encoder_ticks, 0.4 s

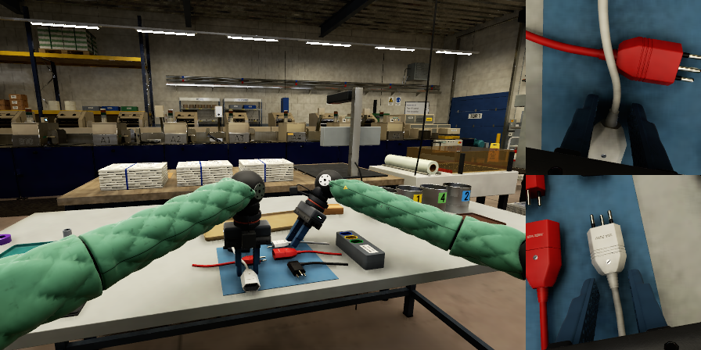R joints 33 31 -31 89 -110 83 -55, 832 -196 17, 7 56 -82, 99 -13 0, 30. L joints 50 22 -66 97 53 -99 -130, 733 -13 13, 0 0 -100, -22 -98 0, 30. Torso joints 764. Camera 147 189 368, 91 -38 -18, -39 -92 0
2421,2399,1699,3055,796,2991,1422,30,2612,2302,1302,3146,2651,922,573,30,764

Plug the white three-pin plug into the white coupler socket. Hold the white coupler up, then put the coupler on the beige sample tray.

2421,2400,1699,3056,797,2992,1422,0,2612,2302,1302,3146,2652,922,574,0,764
